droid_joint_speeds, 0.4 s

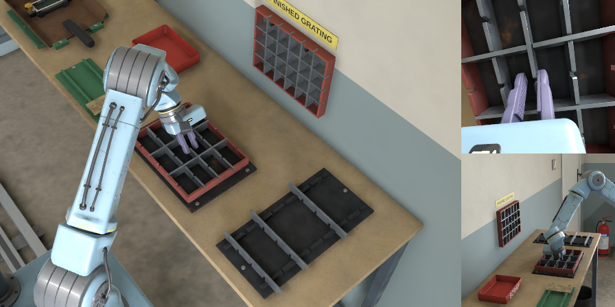R joints -28 47 15 97 -61 80 -47, 488 231 26, 0 -54 -84, -100 0 0, 16. Torso joints 510. Base. Camera -5 -535 1145, 40 48 -78, 77 -64 0

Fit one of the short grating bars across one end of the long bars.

[0.00, -0.07, 0.00, 0.02, 0.01, 0.05, -0.05, 0.78, 0.000, 0.000, 0.000, 0.000]
